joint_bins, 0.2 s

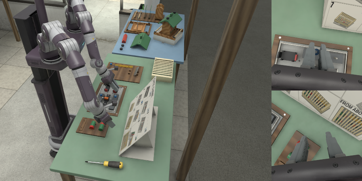R joints 41 47 38 64 -136 -37 -122, 465 -420 115, 30 30 -91, 70 -72 0, 44. L joints -52 29 78 41 -75 27 -62, 429 -117 106, 57 0 -82, -1 -100 -1, 14. Torso joints 874. Base. Camera 701 -1195 1074, -10 74 -66, 98 17 5

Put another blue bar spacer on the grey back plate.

128 128 128 128 128 128 128 122 118 150 105 124 131 121 110 27 128 128 128 128
